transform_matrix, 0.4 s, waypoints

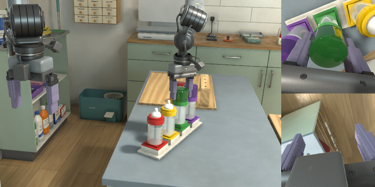R 369 -436 282, 0 0 -100, -94 -35 0, 94. L 432 149 162, 1 0 -100, -43 -90 0, 57. Base. Camera 1056 -884 605, -58 74 -35, 78 63 2
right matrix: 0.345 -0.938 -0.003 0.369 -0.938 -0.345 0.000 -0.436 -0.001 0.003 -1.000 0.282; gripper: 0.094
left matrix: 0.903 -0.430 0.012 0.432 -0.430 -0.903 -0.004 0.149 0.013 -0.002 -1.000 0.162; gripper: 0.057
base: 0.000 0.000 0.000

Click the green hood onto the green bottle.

right matrix: 0.345 -0.938 -0.004 0.369 -0.938 -0.345 0.000 -0.436 -0.002 0.003 -1.000 0.282
left matrix: 0.902 -0.432 0.006 0.431 -0.432 -0.902 0.001 0.150 0.005 -0.003 -1.000 0.158; gripper: 0.046
